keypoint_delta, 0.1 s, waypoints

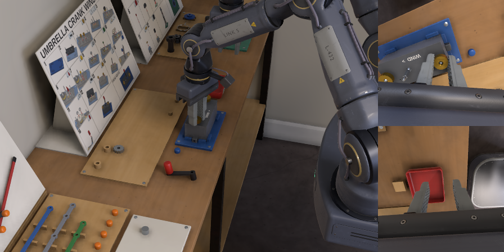R 128 901 1604, 0 100 0, 97 0 -26, 38. L 34 941 1314, 1 100 0, -65 0 -76, 21. Base. Camera 1010, 1 59 81, 100 -1 0

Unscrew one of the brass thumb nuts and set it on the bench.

R500500499 L500500499503501505496501497 B501500500
